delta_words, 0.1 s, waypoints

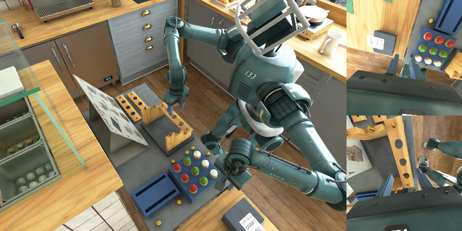R 5 803 703, 0 100 -1, 78 1 63, 60. L 176 749 315, -1 100 0, -61 0 79, 29. Base. Camera 966, -1 77 64, 100 1 0

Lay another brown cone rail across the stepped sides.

R left 35 down 10 away 61 tipaway 0 L up 1 tipaway 0 B500500500
